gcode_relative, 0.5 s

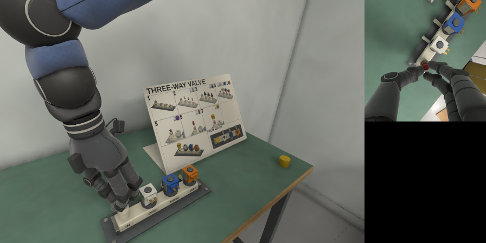R 708 36 103, -7 -13 -99, -93 -35 11, 1, tips 0 -14 176, 15 15 178, -15 6 176. Base. Camera 412 152 439, 60 -66 -45, -73 -68 2

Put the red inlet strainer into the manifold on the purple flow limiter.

G91 G1 X-0.1 Y0.4 Z-10.0 A0.0 B0.0 C0.0 S0.0
